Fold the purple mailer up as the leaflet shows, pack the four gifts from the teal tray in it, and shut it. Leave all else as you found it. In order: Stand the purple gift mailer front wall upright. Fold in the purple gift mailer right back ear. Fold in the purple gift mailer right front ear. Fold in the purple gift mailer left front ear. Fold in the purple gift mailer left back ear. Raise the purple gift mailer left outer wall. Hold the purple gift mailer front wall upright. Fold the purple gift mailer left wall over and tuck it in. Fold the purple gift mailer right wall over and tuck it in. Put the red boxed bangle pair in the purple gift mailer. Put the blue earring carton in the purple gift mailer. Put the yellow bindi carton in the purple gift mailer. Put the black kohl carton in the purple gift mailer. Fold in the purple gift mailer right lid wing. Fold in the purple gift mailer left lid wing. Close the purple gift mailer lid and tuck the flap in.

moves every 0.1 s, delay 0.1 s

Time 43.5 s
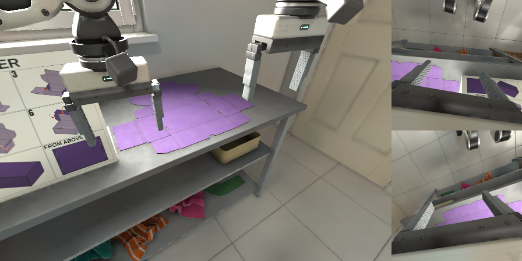C537 R539536331500600500408500461110e597486288 L468549314500600500408500461110e413506270 E477537

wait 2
L500500503501501500500
L499501507504501500500
L498501511506502499500
L498501515509504499500
L497500520512505500500
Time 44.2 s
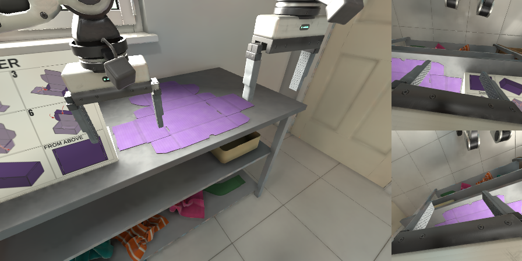C537 R539536331500600500408500461110e597486288 L468550319501600509406504465110e412507269 E477537

L496498524514506500500
L496496527516507500500
L496494530519509501500
L495491533521511502500
L494486535523513504500
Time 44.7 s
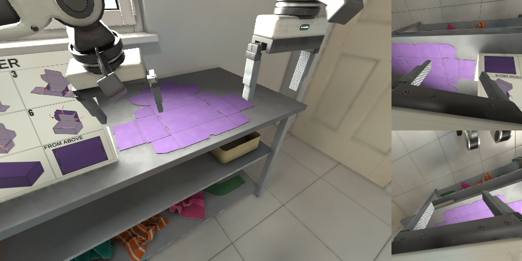C537 R539536331500600500408500461110e597486288 L466547334504592540402511483110e408508268 E477537

L494481536525514505500e491501494
L495477535527516507500e490501493
L497472533529518510500e489502492
L499466529531519513500
L502462524532520515500
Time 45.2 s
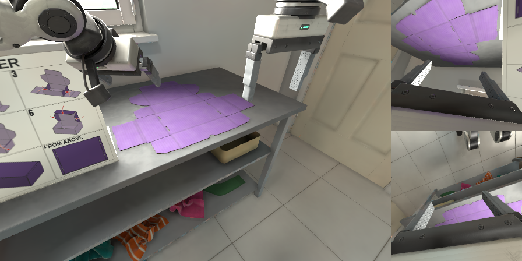C537 R539536331500600500408500461110e597486288 L463533353510561579402494517110e403509264 E477537

L505459518533521518500
L508458510534522521500
L513458501534523524500
L518460492535523527500
L521465483536523530500
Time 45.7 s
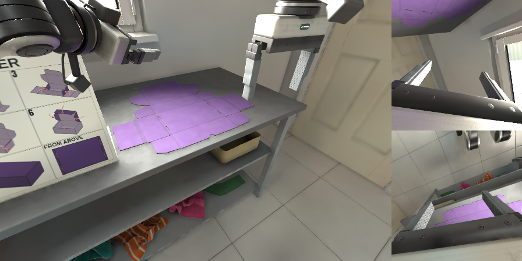C537 R539536331500600500408500461110e597486288 L469510356534512593429438534110e396512259 E477537

L523472474536522532500
L525481467536521533500
L525490462536521535500
L523501458536520537500
L520511456536519538500
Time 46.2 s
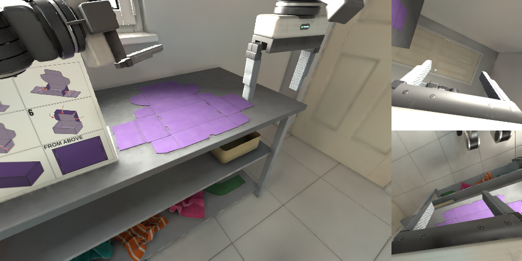C537 R539536331500600500408500461110e597486288 L482502337570489571494401491110e389515252 E477537

L516520457535518538500
L511528459535518538500e489508487
L505535462534517538500e490510488
L498542467532515538500e491507487
L492544472531515538500e492505487
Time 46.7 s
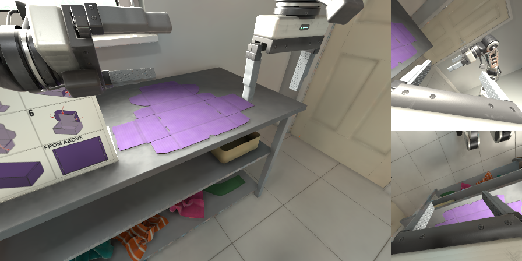C537 R539536331500600500408500461110e597486288 L487519316589513543542444429110e384519244 E477537

L485546478529515538500e493505488
L479546483527514537500e493506488
L474545488524512536500e493506488
L470542492522511535500e494504488
L466538496520511534500e495504489
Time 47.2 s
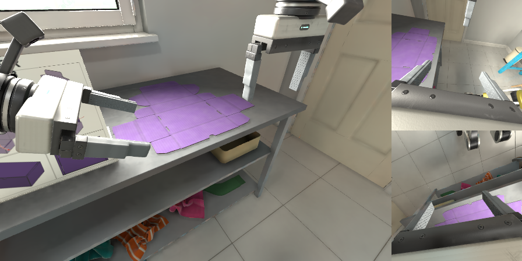C537 R539536331500600500408500461110e597486288 L475543307576553538535517408110e380522237 E477537

L464533498517510533500e495505490
L462528500515508531500e496503490
L462523502513507529500e496501490
L463518502511506527500e497504492
L465514502510505525500e497504492
